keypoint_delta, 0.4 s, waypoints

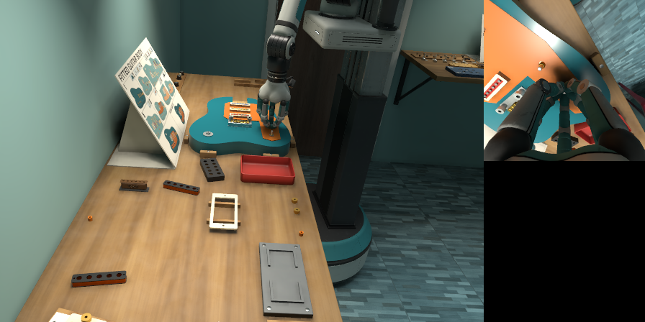R 135 539 1225, -1 100 0, -5 0 -100, 3, tips 0 -8 145, 8 -3 145, 5 8 146, -6 9 145, -9 -3 146. Base. Camera 600, 4 49 87, 100 -7 0

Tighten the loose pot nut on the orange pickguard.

R499503500514500489487500512t500507496i490503494m493490493r505492494l510503494 B500500500
